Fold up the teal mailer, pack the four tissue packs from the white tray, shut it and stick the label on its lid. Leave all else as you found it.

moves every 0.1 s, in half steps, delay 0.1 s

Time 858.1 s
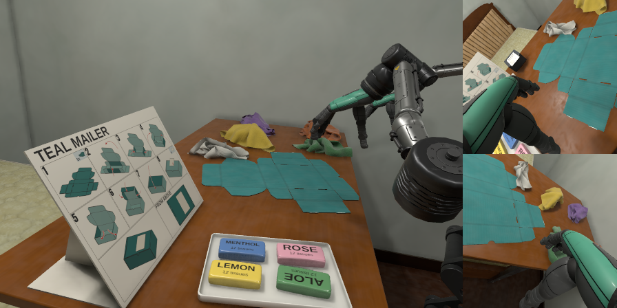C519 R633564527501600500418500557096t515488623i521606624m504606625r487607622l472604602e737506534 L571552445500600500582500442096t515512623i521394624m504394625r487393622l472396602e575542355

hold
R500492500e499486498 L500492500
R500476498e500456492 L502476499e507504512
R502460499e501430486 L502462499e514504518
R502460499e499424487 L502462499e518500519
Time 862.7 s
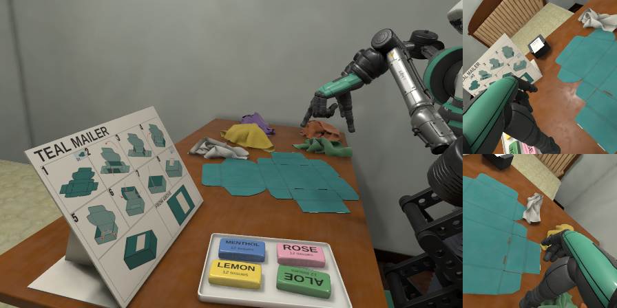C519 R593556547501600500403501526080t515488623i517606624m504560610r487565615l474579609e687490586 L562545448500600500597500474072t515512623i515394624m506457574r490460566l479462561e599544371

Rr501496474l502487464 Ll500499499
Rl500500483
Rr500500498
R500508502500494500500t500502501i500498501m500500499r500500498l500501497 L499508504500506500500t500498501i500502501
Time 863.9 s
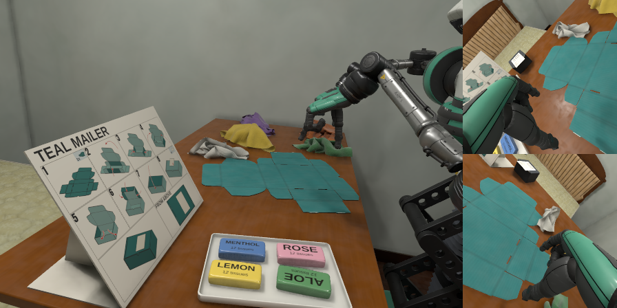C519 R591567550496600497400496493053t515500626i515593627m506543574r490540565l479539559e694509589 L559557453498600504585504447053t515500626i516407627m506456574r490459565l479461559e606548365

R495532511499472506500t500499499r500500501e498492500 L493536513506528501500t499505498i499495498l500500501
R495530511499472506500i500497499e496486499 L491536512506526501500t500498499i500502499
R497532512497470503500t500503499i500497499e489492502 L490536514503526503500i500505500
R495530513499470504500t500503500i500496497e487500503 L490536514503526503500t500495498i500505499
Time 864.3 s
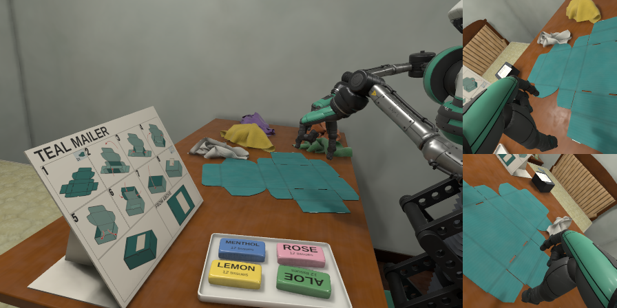C519 R590573552494600495404493473054t515499625i516593626m506543574r490540566l478539560e694509589 L557564456497600508572507431053t515500624i515406625m506456575r490460566l479461560e609550363

R494528515499472506500t499503500i499495495 L490534516505528503500t500493499i500505501m500500499
R499532514499472506500t500505496i500495492 L492538515505528503500t500485500i500514501m500500497r500500498l500500498
R497532514499470504500t500504496i500496493 L493536513503526503500t500499498i500504493m500500499r500501500l501500500
R495532511499470504500t500505492i500496492 L491536512503526503500t500501493m500500501l500500501
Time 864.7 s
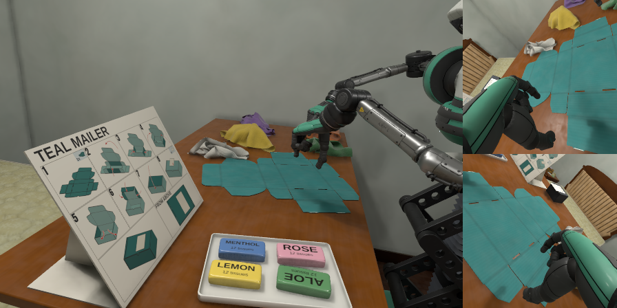C519 R589580555492599492412489453046t515504624i515586620m506543574r490540566l478539560e691509590 L555572459497599511556511418040t515490623i515415626m506456574r490459566l479461559e611552364

R495530511499470506500i500497495 L490536514503528503500i500496492r500500501l500500501
R495530513499470506500t500505491i501495493 L490536514503528503500t500500493i500501492
R495530513499470506500t500505492 L490534514505526503500t500496491i500503492
R495530511497470505500t500505492i500496496 L490536514506526501500t500494491i500504492
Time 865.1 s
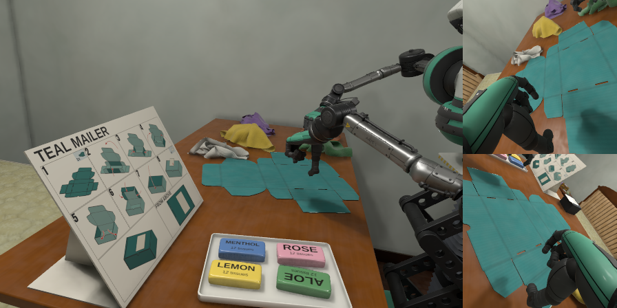C519 R588587557491599489425486436037t515510615i516580611m506543574r490540566l479539560e684508590 L553580462497599514539514409039t515491616i515417616m506456574r490460566l479461560e610554366

R497530512497472505500t501505495i500497499 L490536514504528501500t500495496i500503498
R495532511499472504500i500495500 L490534514503528503500t500492498i501508499m500500498r500500498l500500498
R495532511499470504500t501505498 L490536514503526503500t501498498i501502498m499500500r499500500l501500500
R495530511499470506500t501505499i501495500 L491536512503526503500t501497498i501502498m500500501r500500501
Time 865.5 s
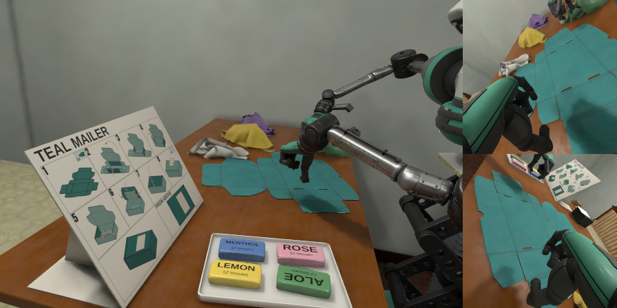C519 R587593559491598485440482422028t516516607i516575608m506543574r490540566l479539560e676510590 L551587465499599517520517403029t515483609i516423610m506456574r490460566l479461559e609558371

R495530511499472506500t500505500 L490536514503528503500i501502499m500500501r500500501l500500501
R496522507499478504500 L490534514503526503500t500496499i500505500
R499510504t500502500 L491534512503526503500t500496500
L494526509503520503500i500503500
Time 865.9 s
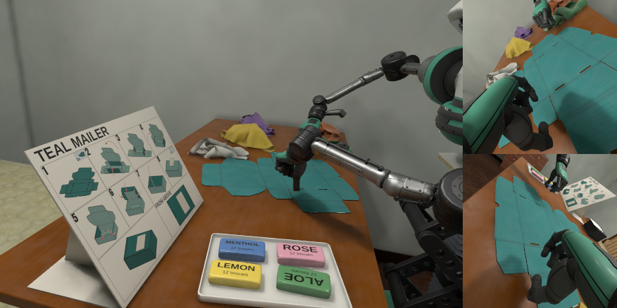C519 R586599561491598481457479412020t516522607i517570608m506543574r490540566l479539560e667512588 L549595468501598520500520402023t516480607i517427608m506456574r490460566l479461560e606560378

R500498500500500500500t500502499i500496499m500500499r500500499l500500499
Rt500504498i501493497m500500497r500500497l501500497 Lt500501499i500503499m500500499r500500499
R500500500t500501500i500501500m500501500r500500501l501500500 Lt501497498i501506498m500500497r500500497l501500498
Rt500499501m500500501r500500501 Lt500501500i500501500m500501500r500499500l501500500
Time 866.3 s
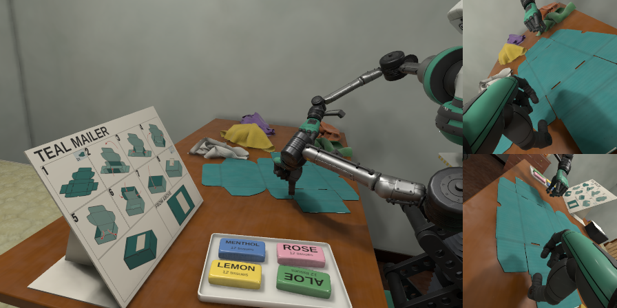C519 R586599561491598481459479411016t517525606i517567607m506543573r490540565l479539558e666512588 L549599470502598521491521403019t516477607i517430608m506456574r490460566l478461560e605561382

Rl500500502 Lt500499501i499497501m500500501r500500501
L500500500i499496501l500500501
hold
hold
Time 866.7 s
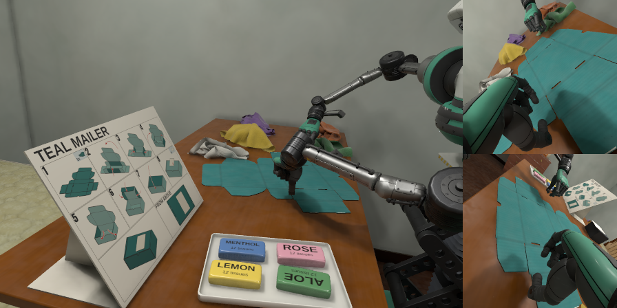C519 R586600561491598481459479411018t517524606i517570607m506543574r490540566l479539560e666512588 L549599470502598521492521403018t516476607i517430608m506457574r490460566l479461560e605561381

hold
R502498500
R503496505
R503492513502502500500
R505486522504502501500
R509480529504504499500e518484502
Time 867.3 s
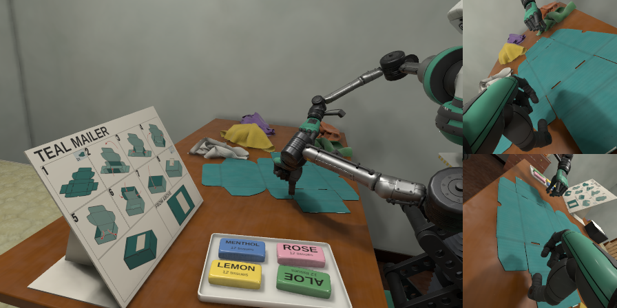C519 R586599563491598482458480411018t517524606i517570607m506543574r490540566l479539560e667512588 L549599470502598521492521403018t516476607i517430608m506456574r490460566l479461560e605561381

R514476536504506499500e522484503
R517470541506506499500e528484505
R522468546506506499500e532486506
R525466549504508499500e538490505
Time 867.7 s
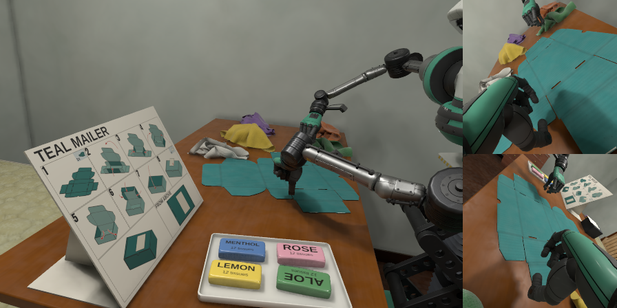C519 R588594570490599486455483412018t517524606i517570607m506543574r490540566l479539560e672509589 L549599470502598521492521403018t516476607i517430608m506456574r490460566l479461560e605562381

R527466548504510499500e543494502 Le500496500
R530466546504510499500e545498501
R533470543502510499500e547504501 Le498500500
R532472539500510500500e546508499
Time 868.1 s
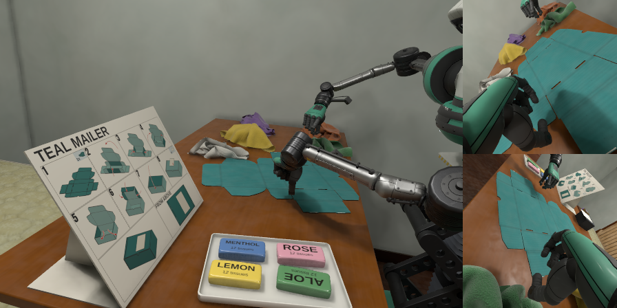C519 R594587581490599490449486415018t517524606i517570607m506543574r490540566l479539560e681507590 L549599470502598521492521403018t516476607i517430608m506456574r490460566l479461560e605561381

R532478530498508500500e544516498 Le498498500
R528480521498508500500e542524498
R524486510497506497500 Le498506500
R518488502494506499500e530536497
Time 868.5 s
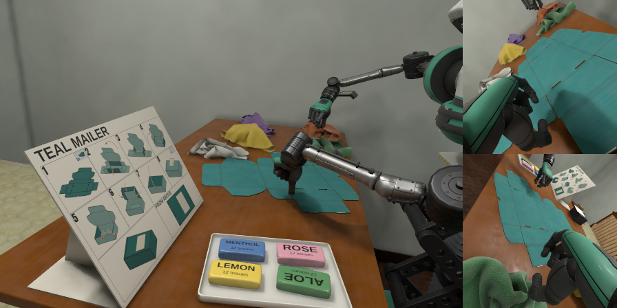C519 R600582588489599490444485419018t517524606i517570607m506543574r490540566l479539560e691511590 L549599470502598521492521403018t516476607i517430608m506456574r490460566l479461560e605561381

R510496492492504498500e519534496
R500494484492500500500e504506499
R496500474492498500500e493492502
R485494468494496501500e501564494 Le498496500
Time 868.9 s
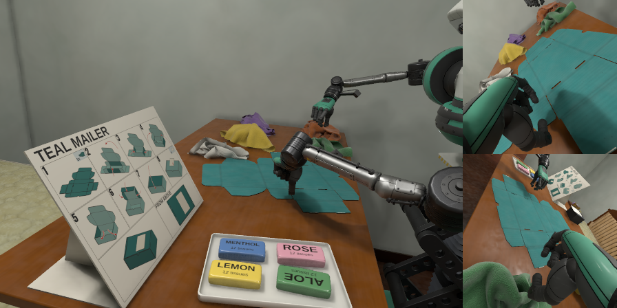C519 R603581586490598485441482421018t517524606i517570607m506543574r490540566l479539560e695517589 L549599470502598521492521403018t516476607i517430608m506456574r490460566l479461560e605562381

R480496462494494501500e496590493
R464492446493488502500e479598493
R449486430494484501500e458580494
R449482432498484501500e454556495
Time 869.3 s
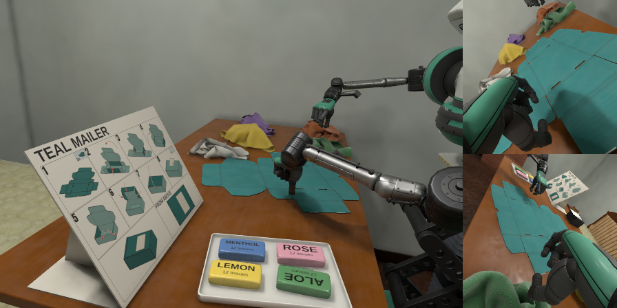C519 R601580582489598481443478421018t517524606i517570607m506543574r490540566l479539560e696526588 L549599470502598521492521403018t516476607i517430608m506456574r490460566l479461560e605561381

R459480447500486502500e460534496
R469482457500488502500e464522497
R470480462501490502500e464518497
R471480466503492503500e470512497
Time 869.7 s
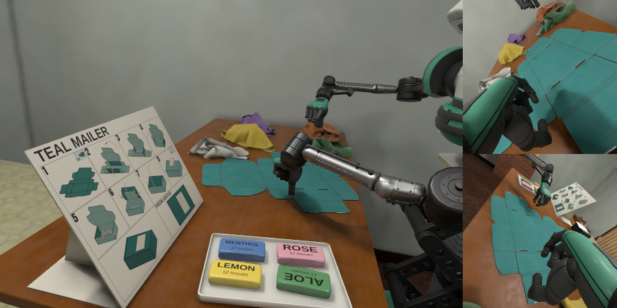C519 R592577570491597479451477416018t517524606i517570607m506543574r490540566l479539560e687536587 L549599470502598521492521403018t516476607i517430608m506456574r490460566l479461560e605561381

R477484470504492501500e472510497
R481484475502492500500e476506498
R486488480502494500500
R491492487
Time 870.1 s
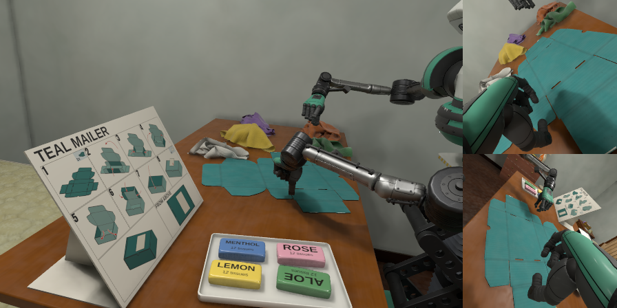C519 R587573563492598481457479412018t517524606i517570607m506543574r490540566l479539560e680538587 L549599470502598521492521403018t516476607i517430608m506456574r490460566l479461560e605561381

R494494492500498502500
hold
R500498500
hold
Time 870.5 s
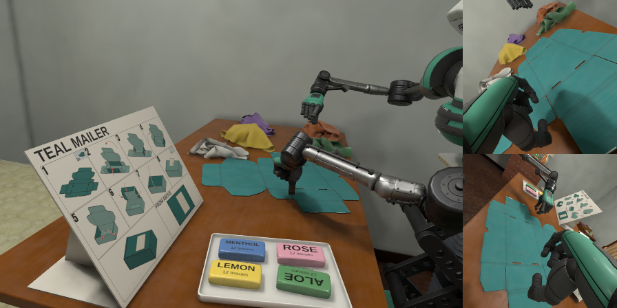C519 R586572562491598481459479411018t517524606i517570607m506543574r490540566l479539560e678539587 L549599470502598521492521403018t516476607i517430608m506456574r490460566l479461560e605561381

hold
R500534500
R500572500
R500606498502500499500
R500618500 L500504500
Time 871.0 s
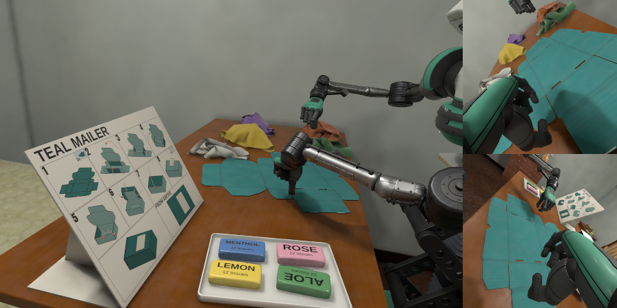C519 R586579562491598481459479411018t517524606i517570607m506543574r490540566l479539560e679541586 L549599470502598521492521403018t516476607i517430608m506456574r490460566l479461560e605561381

R500616500e494534484 L498522500
R500602500 L496540499
R500580498 L497550497
R500558498 L497548497
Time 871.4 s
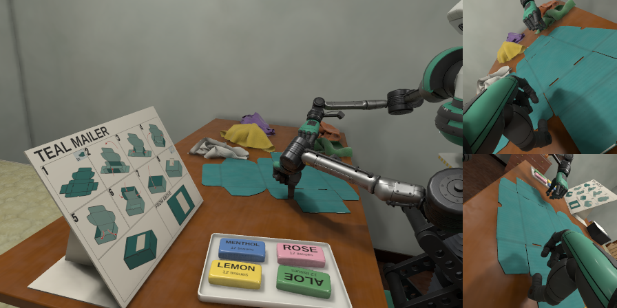C519 R586603562492598481459480411018t517524606i517570607m506543574r490540566l479539560e677548582 L548603470502598521492521403018t516476607i517430608m506456574r490460566l479461560e605562382

R500530500 L498530500
hold
L500512500498500500500t501501500
Lt501502501
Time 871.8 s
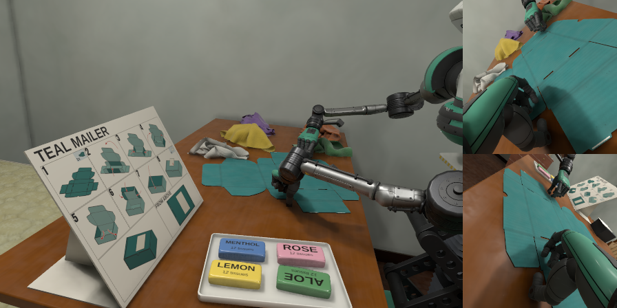C519 R586608562491598483459481411017t516525606i517570607m506543574r490540566l479539560e676551581 L548608469501598521492521403017t516475606i517430608m506456574r490460566l479461560e606564383

Rt501498501
R500514498 L501510502t501502501
R494506492t501498502 L506504510
R487496485t501498502 L513496515
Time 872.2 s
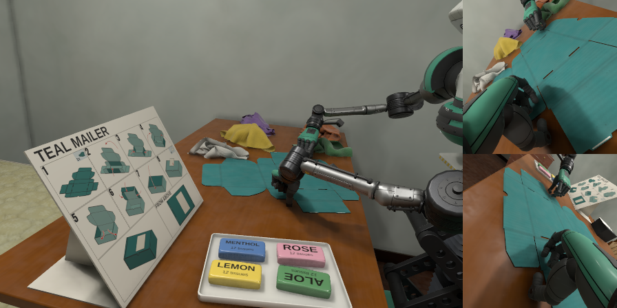C519 R586609562491598484459481411018t516524605i517570607m506543574r490540566l479539560e676551581 L548608469501598520492520402017t516475606i517430608m506456574r490460566l479461560e606564383

R484496482 L516494518t502502501
R485496484 L513496514t502501501
R495498486 L505498503502502500500t501500500
R502498484 L495498495502504500500t499499500
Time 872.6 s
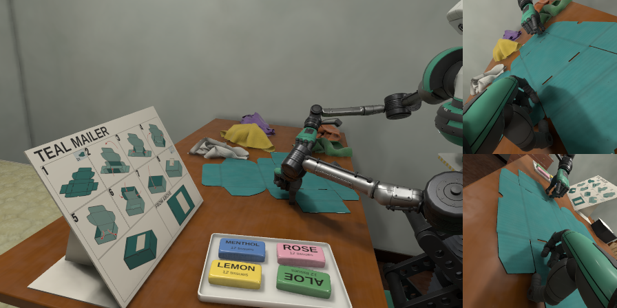C519 R583608559492598482459480411019t517523607i517570607m506543574r490540566l479539560e674552580 L550608472502598520492520402019t518478607i517430608m506456574r490460566l479461560e606564383

R508500475 L482498487500506500500
R512500466t500501500 L476500482500510500500t499498499
R515500454 L469500476500512500500
R517500447t500501499 L463498473500512500500
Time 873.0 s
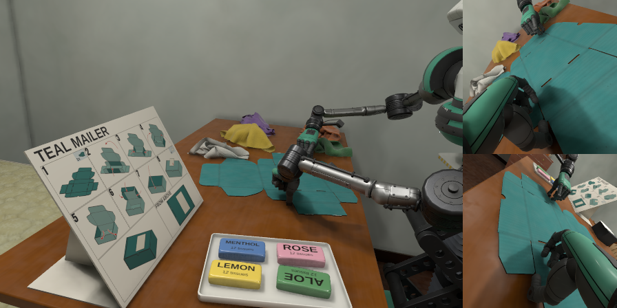C519 R584608554491598482459480411020t517522607i517570607m506543574r490540566l479539560e676552580 L548608470502598520487520403019t517477607i517430608m506456574r490460566l479461560e605563385

R519500441 L460498472500514500500
R518500436t501502499 L460500472500516500500
R516498436t500502499 L460500472500516500500t500498500
R515498440e508496502 L463498475500514500500
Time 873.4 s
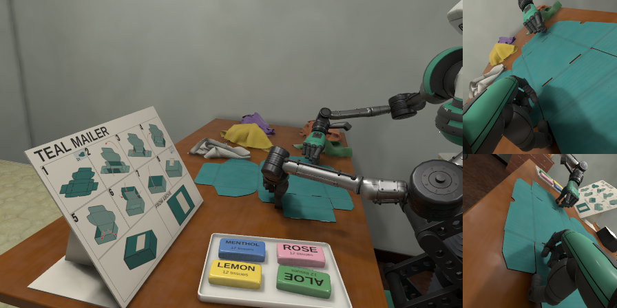C519 R588608542491598482459480411020t517522607i517570607m506543574r490540566l479539560e680552581 L540608464505598520477521405019t517477606i517430608m506456574r490460566l479461560e600560390

R513500448t500503499 L468500478498512500500
R511500455 L476500482498510500500
R508500467 L484500488500508502500t501498499
R507498481 L489498493
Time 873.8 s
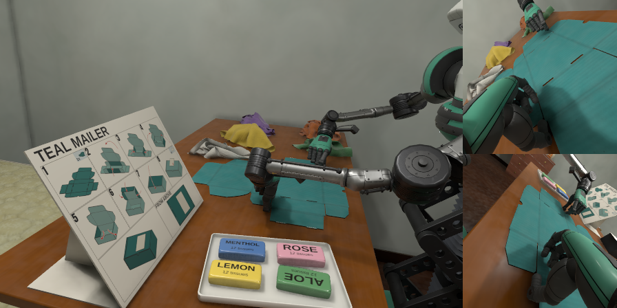C519 R591608531491598482459480411019t517523606i517570607m506543574r490540566l479539560e681551581 L533608459507598520468521407019t516477607i517430608m506456574r490460566l479461560e594555397

R508494494 L489494493
R514490503 L489486493498500500500
R523492506504496499500 L498472489
R530498503507494498500t500499500 L516460485t500501500
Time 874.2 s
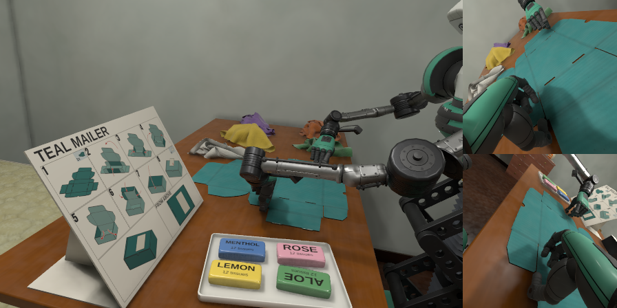C519 R593607528491598482459480411017t517525606i517570607m506543574r490540566l479539560e683550582 L531606457507598520467521408017t517475606i517430608m506456574r490460566l479461560e592553398

R525510500505496497500 L551468477500494500500
R515518499 L581482472498488500500
R506516499 L602496469498484500500e575524385
R502508499500498500500 L610502469498484500500
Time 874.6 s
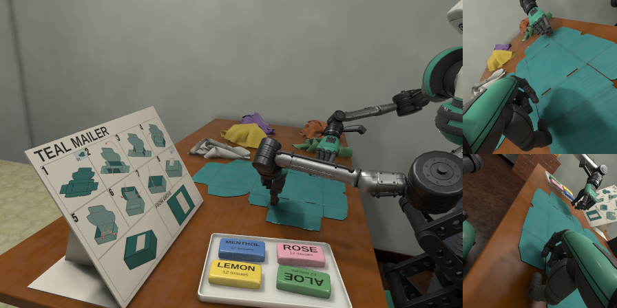C519 R597608529493599484461483410018t517524606i517570607m506543574r490540566l479539560e685548583 L540600453506598519470519407018t517476606i517430608m506456574r490460566l479461560e599557384

Rt500499501 L614506470499484498500
L612508472499482498500
Rt500499502 L597514474498484500500
L579524480500488500500
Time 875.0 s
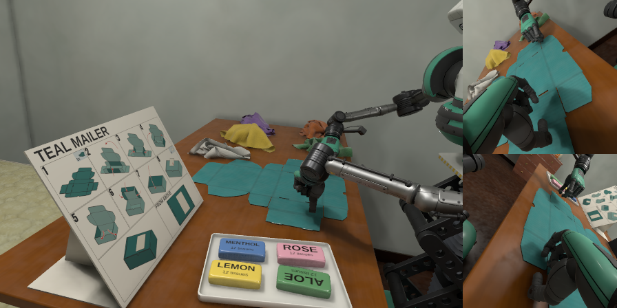C519 R598609529493599485462483409018t517524605i517570607m506543574r490540566l479539560e685548582 L562601447503598517482517403018t517476606i517430608m506456574r490460566l479461560e617556362

R500506500 L550536490500494498500
L522542495
Rt501498502 L504530499
hold
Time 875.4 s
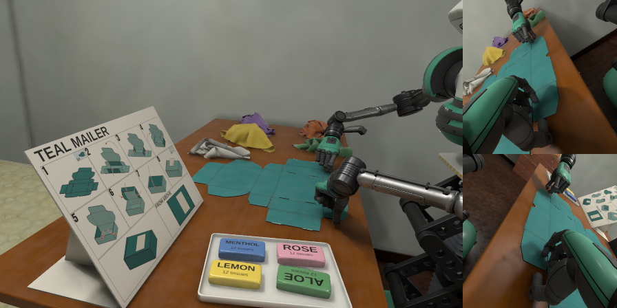C519 R598609529493599485462483409018t516525606i517570607m506543574r490540566l479539560e685548582 L574608444502599517488517402018t517476606i517430608m506456574r490460566l479461560e625553354

Lt500501501
hold
Lt500501502
R497504487498502500500 L498504508
R494502472t501497502 L500502518500502500500
R494502468498502500500 L501502523
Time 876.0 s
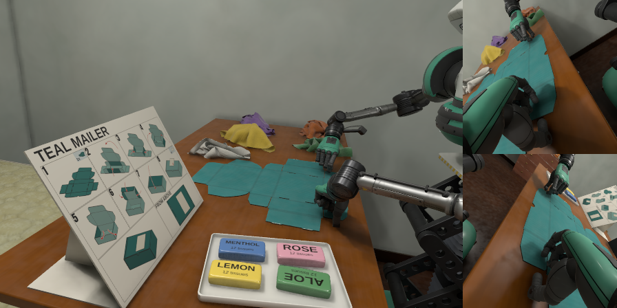C519 R598608528493599485461484409018t517524606i517570607m506543574r490540566l479539560e685549582 L574608444502599517488517402018t517476606i517430608m506456574r490460566l479461560e625554355

R494502476 L503500521
R496498485 L503496515
R499492487t500502500 L503490511
R499482487 L503482511t500497499
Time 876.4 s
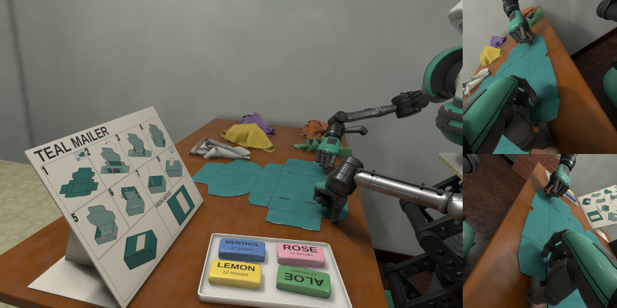C519 R597608524493599486460484410023t517519608i517570607m506543574r490540566l479539560e683550582 L574608447502599516487516402021t517479608i517430608m506456574r490460566l479461560e624555356

R497472487t501506498 L503472513t500496498
R496464483t501507497 L506464518t500494497
R494460476t501509496 L507460522t500493496
R491460469t501511495 L509460529t501491496
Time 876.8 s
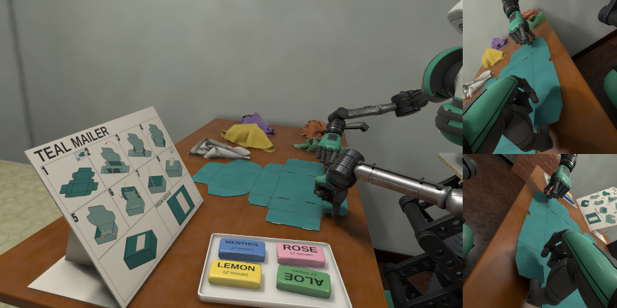C519 R596603523493599485460484410025t516517609i517570607m506543574r490540566l479539560e683549582 L574603448502599516487516402024t516482609i517430608m506456574r490460566l479461560e623554356

R491464463t501512495 L510466535t501490496
R488478458496500501500t501512496 L511478540505500497500t501490497
R486490455491500502500t502510497 L512490544509500498500
R485504453487500503500t502508499 L513502548513500497500t501493499
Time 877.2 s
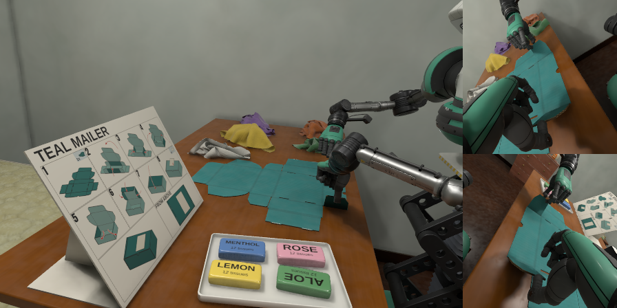C519 R595594517492599485460483410019t516523604i517570607m506543574r490540566l479539560e680549582 L576595454502599517487517402019t516477604i517430608m506456574r490460566l479461560e621554358

R485514451482500506500 L512514550517502496500t501496501e502526519
R484524447482500506500t501498503 L513524555519502496500t501501504
R481524442482500508500t501495504 L514526559519500496500t501505504
R486526449484500506500t500495503 L514526551517500498500t500505503
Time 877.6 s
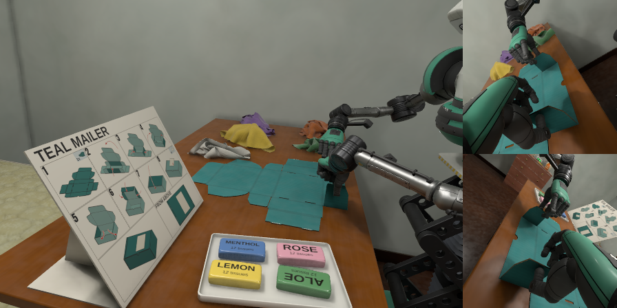C519 R592596507489596475461472412011t518531603i517570607m506543574r490540566l479539560e678555579 L579596464504596528487528405011t517470604i517430608m506456574r490460566l479461560e621559361

R493534463488500505500t500495503e495526480 L514534536513500499500t500505502
R495538478493500504500t500495502 L507538520508500500500t500504502
R497536487t499496501 L503536511t500503501
R499524494t499497501 L502524507t500503501
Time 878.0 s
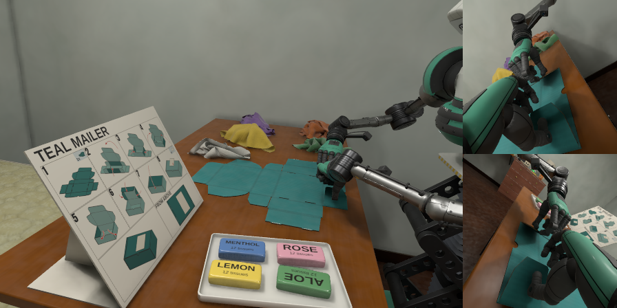C519 R590602498486593466463463415017t518525606i517570607m506543574r490540566l479539560e676561574 L581602473505593537487537408017t517475607i517430608m506456574r490460566l479461560e623566367

L501510502
hold
Lt500501500
R500502502 L499502498
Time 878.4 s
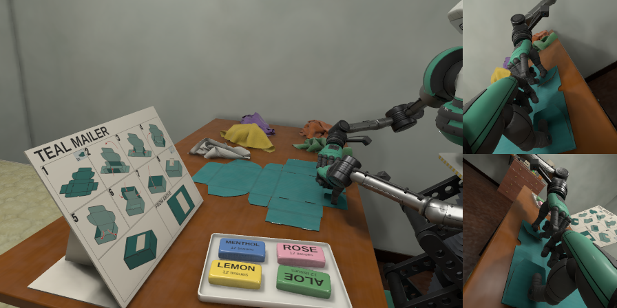C519 R590605497485593466463463415018t517524607i517570607m506543574r490540566l479539560e676562573 L582605474505593537487537408018t517477607i517430608m506456574r490460566l479461560e623567368

R503480515 L494480484
R508452535 L490452467
R514426559502500500500t500499500 L481426444498500500500
R517416580505500497500t500500499 L473418424494500499500
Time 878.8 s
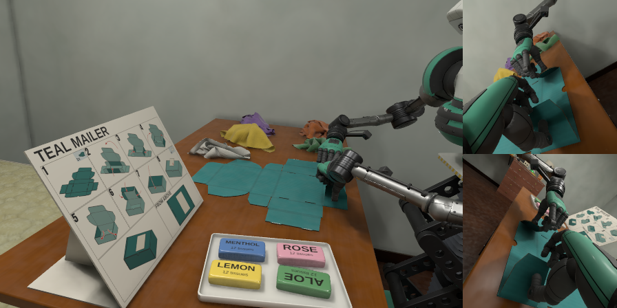C519 R591599502485593466463463415019t517523607i517570607m506543574r490540566l479539560e678560576 L580599469505593537487537408019t517477607i517430608m506456574r490460566l479461560e623564365

R505440598507500496500t500501499 L451440414492500500500t500499500
R485476612512500495500 L429476413487500501500
R467506618514500493500 L409506416485500503500
R459522620515500491500 L400522420483500502500
